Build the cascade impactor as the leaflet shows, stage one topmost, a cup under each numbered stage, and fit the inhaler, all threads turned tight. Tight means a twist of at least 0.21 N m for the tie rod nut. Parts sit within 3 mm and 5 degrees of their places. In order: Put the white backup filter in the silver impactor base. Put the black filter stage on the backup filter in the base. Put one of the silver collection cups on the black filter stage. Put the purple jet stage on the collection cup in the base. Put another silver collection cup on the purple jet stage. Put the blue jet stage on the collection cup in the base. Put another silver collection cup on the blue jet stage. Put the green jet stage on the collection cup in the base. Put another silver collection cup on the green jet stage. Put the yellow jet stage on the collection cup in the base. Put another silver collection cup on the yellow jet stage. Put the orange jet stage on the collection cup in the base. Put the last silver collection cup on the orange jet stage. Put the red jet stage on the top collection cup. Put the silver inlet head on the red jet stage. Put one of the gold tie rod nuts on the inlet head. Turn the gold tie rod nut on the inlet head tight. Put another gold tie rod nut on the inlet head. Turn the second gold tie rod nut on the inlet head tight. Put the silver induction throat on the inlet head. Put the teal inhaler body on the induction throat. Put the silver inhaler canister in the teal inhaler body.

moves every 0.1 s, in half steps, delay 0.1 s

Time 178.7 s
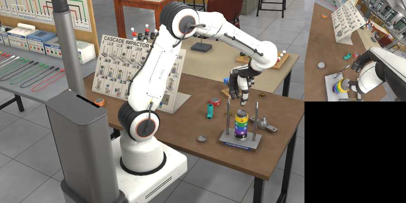C531 R578709604501600500471500596049t521531677i534601678m509601678r486557587l470556579e510595532

R412470554t500496500r500500503
R406484554502502502500i500501500r500500503l500500502
R402496552500502502500l500500502
R402500550500504500500r500501502
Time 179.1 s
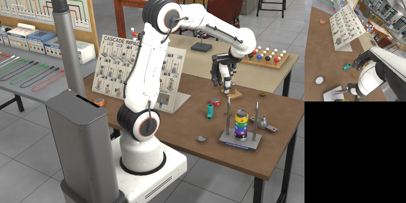C531 R559704616500600499474501596062t521525677i534608678m509608678r486556591l469557582e498591531

R401502547r499501502l501499501
R403504548504502500500l501499501
R403504548504502502500
R400504549502502502500
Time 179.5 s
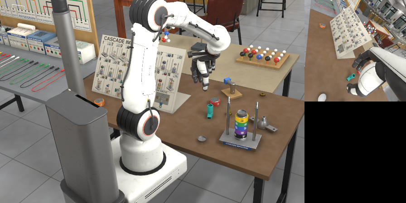C531 R534705629501600499476501597062t521525677i534608678m509608678r486556593l470556584e490589530

R402506550
R404510550502502500500
R404512550504504500500
R402512550
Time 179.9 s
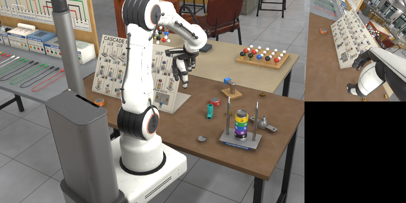C531 R516707639501600498478502597062t521525677i534608678m509608678r486556593l470556584e485588531

R404516550502502502500
R406518550502504502500
R404518552
R404516552504502500500
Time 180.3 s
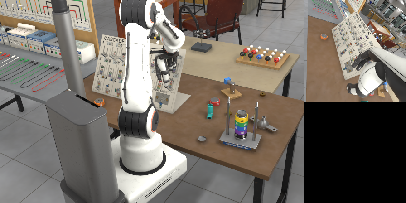C531 R495711651500600498480502598062t521525677i534608678m509608678r486556593l470556584e482590538

R404514552504504500500
R402514552
R404514552502504502500
R406516554
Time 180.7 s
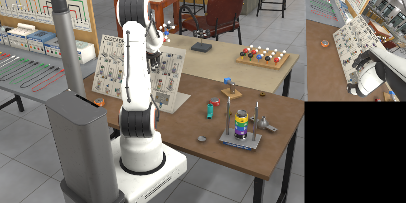C531 R471715664501600499483501599062t521525677i534608678m509608678r486556593l470556584e478593547

R404518556504504502500
R406520556
R408524554502504500500
R408532552502504500500
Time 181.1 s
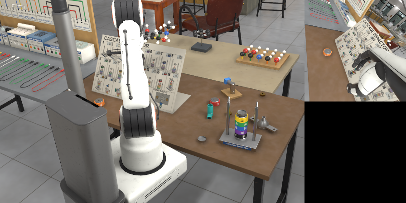C531 R451720676500600499486501599062t521525677i534608678m509608678r486556593l470556584e471599559

R410540550
R415546546504502502500
R417552545504504502500
R419556543504504500500
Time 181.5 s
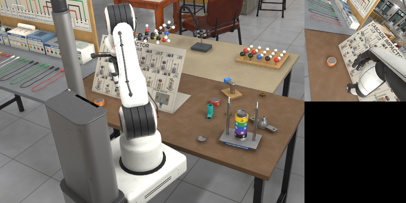C531 R433728686500600499487501599062t521525677i534608678m509608678r486556593l470556584e462609571

R419558543504504500500
R423558543
R427562541502502500500
R437564538502502500500
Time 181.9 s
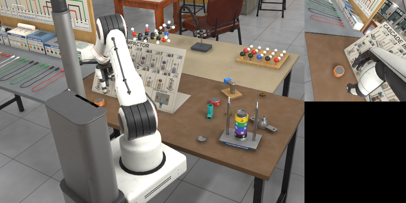C531 R415741695500600499489501599062t521525677i534608678m509608678r486556593l470556584e452623582

R460560525504502500500
R483550513
R498530504
hold
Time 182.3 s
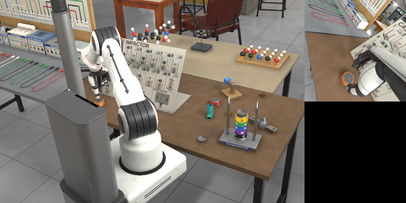C531 R407754700500600500491500600062t521525677i534608678m509608678r486556593l470556584e447633586

hold
hold
hold
hold
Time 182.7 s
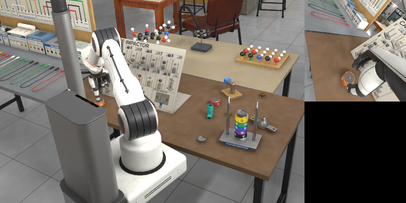C531 R407754700500600500491500600062t521525677i534608678m509608678r486556593l470556584e447633587

hold
R502500496
hold
R502498498
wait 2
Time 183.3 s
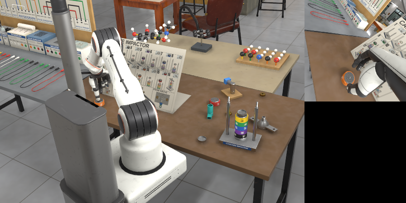C531 R407754700500600500491500600062t521525677i534608678m509608678r486556593l470556584e448633587

R500526496
R500550496t500503500i500496500m500497500
R500550496t500509500i500490500m500492500
R500526498t500512500i500487500m500488500
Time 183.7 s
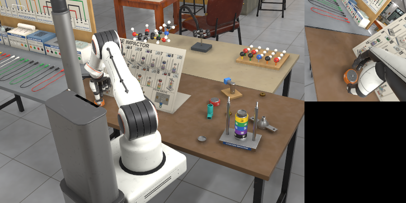C531 R407763700500600500490500600052t521529677i534602679m509603678r486556593l470556584e447637589

R500510498t500511500i500488500m500488500
Rt500502499i499498499m500501500
Rt501508498i499497498m500500498r500501498l500500498
Rt502515497i499495498m500498498r500500496l501500496
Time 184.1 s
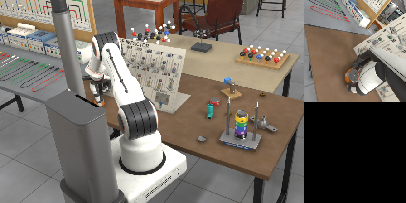C531 R407763700500600500490500600050t521530677i534601678m509601677r486557592l470556583e446638589

Rt502515497i499493498m500496498r500500496l501501496
Ri499492499m500495499r500500496l501501496
Rr500501496l501501497
Ri499491499r500501496l501501497
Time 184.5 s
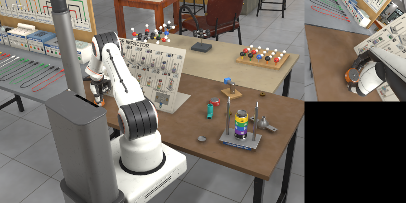C531 R407763700500600500490500600049t521531676i534601678m509601677r486557588l470557579e446638589

R502496496r500501496l500501497
R502476496
R508452497r500501496l500501497
R530432494500498500500
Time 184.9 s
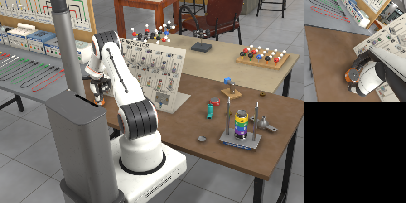C531 R408759700500600501491499600049t521531676i534601679m509601678r486558584l469558576e447635588

R557424490500494500500r500501497l500501497
R577424489500492500500r499502498
R585430486498494500500
R590438480498492500500
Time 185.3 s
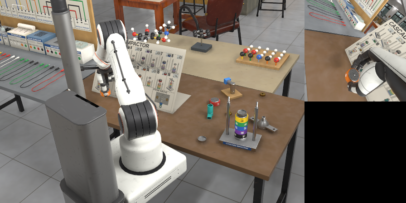C531 R423743698500600501486499599049t521531676i534601679m509601678r486560580l469559573e457621582

R592444474498492500500r500502499
R598454467498492500500
R597464458498492500500
R596474450496492500500
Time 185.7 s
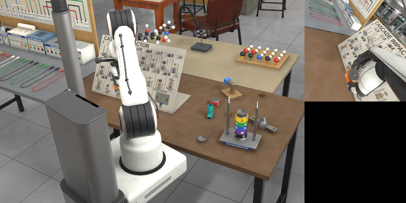C531 R443733691500600502480498598049t521531676i534601679m509601678r486561580l469559573e467610574

R596478444
R596482438498496502500
R594484436
R594486436498496500500
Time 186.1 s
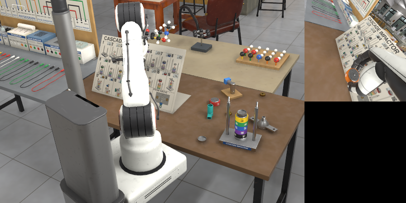C531 R464729679499600501477498597049t521531676i534601679m509601678r486561580l469559573e476602564

R594486436
R595484434
R592482436496498500500
R592482436
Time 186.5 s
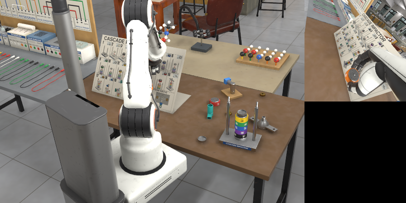C531 R484725665499600501475499597049t521531676i534601679m509601678r486561580l469559573e483596554

R592482436
R592480436
R592476436498498500500
R590476436
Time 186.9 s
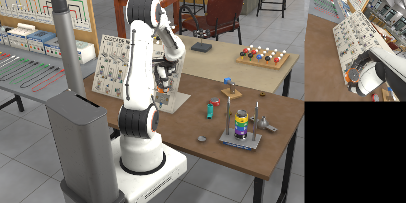C531 R503721652499600501474499597049t521531676i534601679m509601678r486561580l469559573e488593545

R590474436
R590474438
R592474438
R590474440
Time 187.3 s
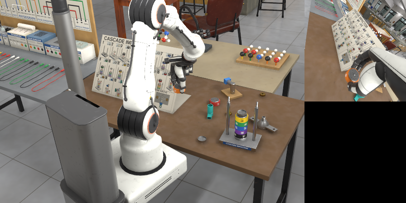C531 R523715639499600501474499597049t521531676i534601679m509601678r486561580l469559573e492591537

R592472440496498498500
R592472440
R590472440498498500500
R592470440498498500500
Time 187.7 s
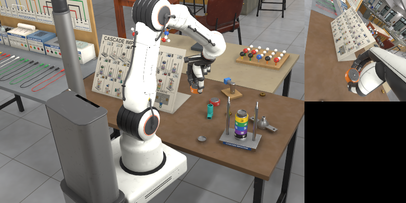C531 R543709626500600501473499596049t521531676i534601679m509601678r486561580l469559573e495590533

R592472442496498500500t503514498i498491498
R594472442496496500500
R594476442
R594480440498498500500
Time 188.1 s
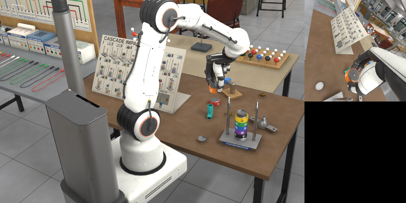C531 R563703614500600501471499596049t522531677i533601679m509601678r486561580l469559573e502592531

R590490442498498500500
R582510443
R566534448
R547564455
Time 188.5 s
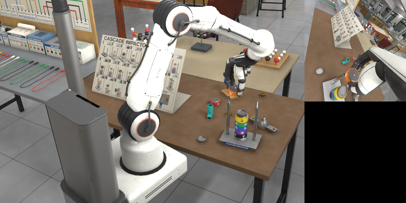C531 R580706602499600501470499595049t522531677i533601679m509601678r486561580l469559573e512596531

R530584464
R513580479t500514498
R503562490
R498534496
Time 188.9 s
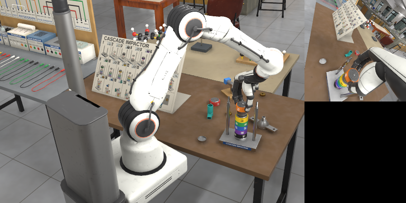C531 R585723597499600500470500595049t522531677i533601678m509601678r486561580l469559573e521601533

R498510498
hold
hold
hold
hold
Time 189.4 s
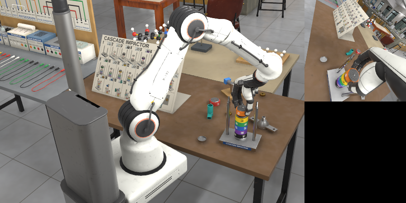C531 R585724597500600500470500595049t521531677i533601678m509601678r486561580l469559573e522601533

R496496500
hold
hold
R498498498
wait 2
R498504498500502498500
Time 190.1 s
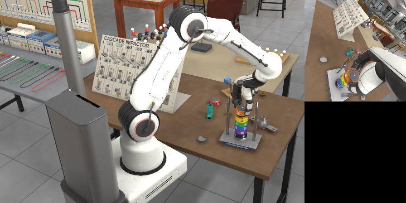C531 R584724597500600500470500595049t521531677i533601678m509601678r486561580l469559573e521601533

R496512496
R496512498
R498508498
R498506498
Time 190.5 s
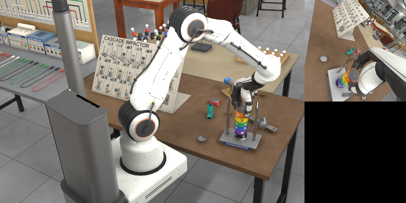C531 R584727597500600500471500596049t521531677i533601678m509601678r486561580l469559573e522601534

R498504498
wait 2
Rt501507499i500496499m500498499
R498496498t500499500i500499500m500499500
Ri500501500m500501500
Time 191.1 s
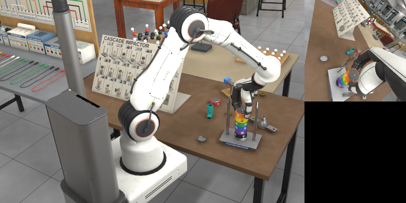C531 R584727597500600500471500596049t521530677i534601678m509601678r486561580l469559573e522602534

R498492500t500499500i500502500m500502500
R500466500t500499500i500503500m500503500
R498436500t500504499i500497499m500499500r500496514l501496512
R487414507t501510499i499494499m500496500r500496512l501496510
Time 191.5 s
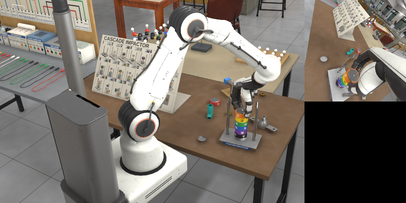C531 R584722597501600500471500596053t521528677i534603678m509603678r486561580l469559573e519599532

R475410514500502502500t501515498i499491499m500493499r500498505l501499505
R455430517t500499500i500501500m500501500r500500504l501500503
R435458514t499496501i501502501m500501501r500500503
R417492510m500502501r500500503l500500503
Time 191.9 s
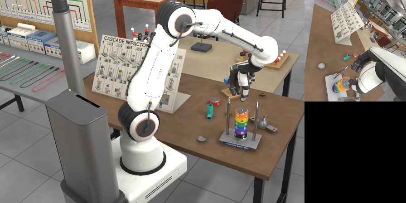C531 R577706600500600500472500596040t522537676i533598678m509599677r486557591l470556582e507593529

R411522508m500499500r500500501l500500501
R411550506r500500501
R417570506
R428584503
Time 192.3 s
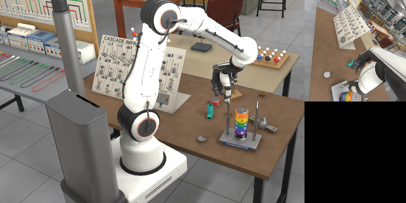C531 R556715602500600499472501596045t521533677i534599678m509600678r486557594l470556584e499590528

R436592502
R448596499
R456604495502502500500
R464608494
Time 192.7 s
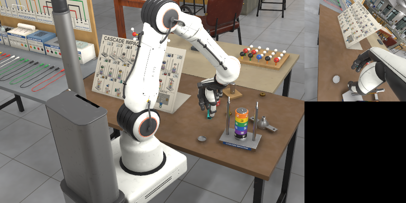C531 R544736603500600499472501596045t521533677i534599678m509600678r486557594l470556584e504593534

R474604494502502498500
R486586495
R492568495
R498534498
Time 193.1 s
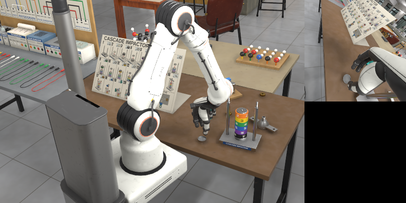C531 R540754602500600499473501596045t521533677i534599678m509600678r486557594l470556584e515601543

R500510498
hold
hold
hold
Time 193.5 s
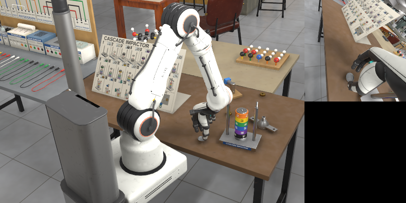C531 R540757602500600500473500596045t521533677i534599678m509600678r486557594l470556584e516601543

hold
R500520498
R502540498t500504500i500495500m500498500
R502538498t500510499i500490499m500492500
